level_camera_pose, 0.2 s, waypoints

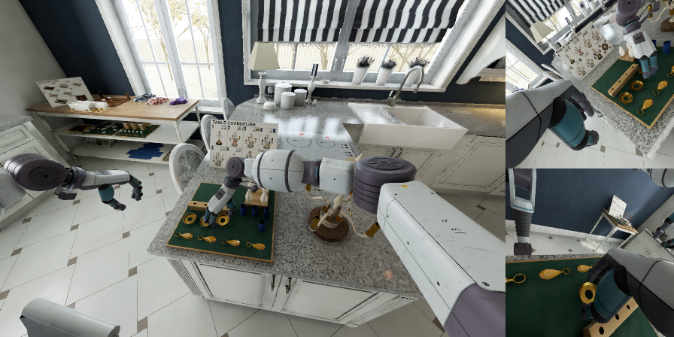R -131 640 428, 0 100 0, -80 0 -60, 51, tips 21 22 153, 30 93 155, 6 94 154. L -463 494 409, 0 100 0, -47 0 -88, 34, tips 21 -31 153, 30 -85 155, 6 -85 155. Base. Head 13 40. Camera 697, 0 64 77, 100 0 0
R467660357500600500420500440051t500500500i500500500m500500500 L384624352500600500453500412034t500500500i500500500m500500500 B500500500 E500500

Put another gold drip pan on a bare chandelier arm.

R467660357500600500420500440036t500506499i500496499m500498500 L384624352499600500453499412034i500501500 E499500
